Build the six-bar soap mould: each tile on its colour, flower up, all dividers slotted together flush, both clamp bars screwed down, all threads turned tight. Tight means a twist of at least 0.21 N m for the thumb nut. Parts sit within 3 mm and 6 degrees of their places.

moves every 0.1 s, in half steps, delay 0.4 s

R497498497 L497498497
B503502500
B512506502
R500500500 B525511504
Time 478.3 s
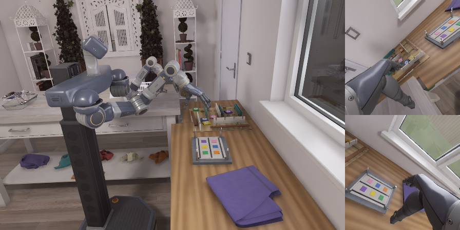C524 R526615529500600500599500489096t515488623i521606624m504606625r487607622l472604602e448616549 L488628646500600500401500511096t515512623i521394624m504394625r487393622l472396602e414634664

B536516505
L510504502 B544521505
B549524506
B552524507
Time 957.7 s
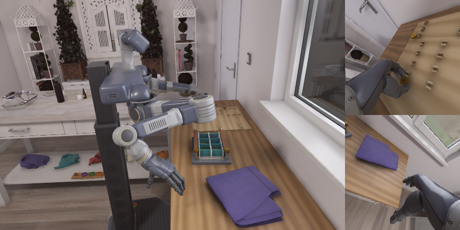C524 R487641411500600500599500486096t515488623i521606624m504606625r487607622l472604602e523584447 L551686688500600500441500419021t516470624i523433625m506435626r490460562l479461556e457618663

L497488497i500504499r500499498l500499498
L497476494e501482504
L499462490
L492454464500508500500r499499499l500499499
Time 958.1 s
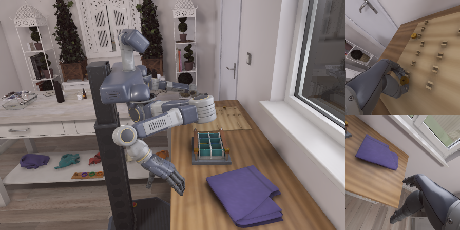C524 R487641411500600500599500486096t515488623i521606624m504606625r487607622l472604602e523584447 L551686688500600500441500419021t516470624i523433625m506435626r490459559l479461553e457618663

L482454427500524500500t499493498i500501500
L475460395500536500500t499495499m499507498r499499499e460480507
L473470381500540500500t499493498r500499499l500499500e462480505
L472478377500542500500t499492498e474486502
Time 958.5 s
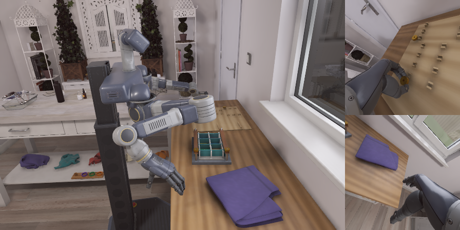C524 R487641411500600500599500486096t515488623i521606624m504606625r487607622l472604602e523584447 L551680686500600500441500420021t516471624i524434625m507435625r490459557l479460552e456614665

L472480377500542500500t499490497i500502499m500507497e482490501
L472482377499542501500e490490501
L472482377499542501500t499489497i500503499m500509496e499490501
L473480376500542500500m500509497e510488502
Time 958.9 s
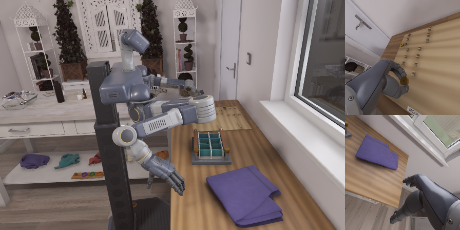C524 R487641411500600500599500486096t515488623i521606624m504606625r487607622l472604602e523584447 L547673666500600500424500435021t516471624i524434625m506436625r490458556l478459551e449611665

L473480376500542500500e518492502
L472482377499542501500e528494501
L472482377499542501500e543494499
L472480377499542501500e557492497
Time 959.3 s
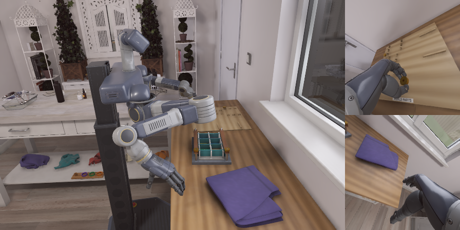C524 R487641411500600500599500486096t515488623i521606624m504606625r487607622l472604602e523584447 L541669639500600500407500462021t515471624i524434625m506436625r490457556l478458551e446609666

L473480376500542500500t499493498i500500501m500507497e568498495
L474482383499540499500m500508497e574500487
L477486394497536500500t499491498i500501500e576498482
L479494414499528501500t499492498e570504479
